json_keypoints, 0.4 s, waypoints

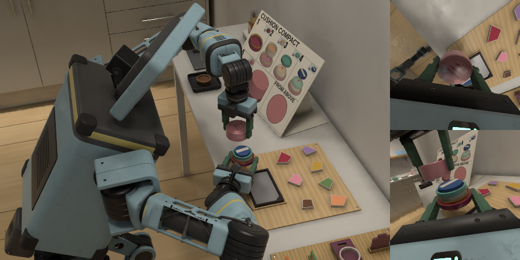R 457 -36 79, 57 82 0, 82 -57 -1, 70. L 458 27 144, 1 0 -100, 66 -75 0, 71. Base. Camera 74 -1259 1196, 15 77 -61, 97 -23 -5
{"right": {"points": [388.3, -134.3, 79.4, 419.4, -9.8, 80.0, 493.7, -61.3, 78.8]}, "left": {"points": [457.6, 27.1, 263.9, 488.5, -6.7, 144.1, 428.3, 60.9, 143.7]}, "base": [0.0, 0.0, 0.000]}

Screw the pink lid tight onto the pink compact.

{"right": {"points": [388.2, -134.4, 79.6, 423.3, -12.7, 80.2, 489.7, -58.7, 79.1]}, "left": {"points": [453.6, -35.3, 263.1, 480.9, -65.7, 143.2, 427.9, -5.0, 142.9]}, "base": [0.0, -0.1, 0.000]}
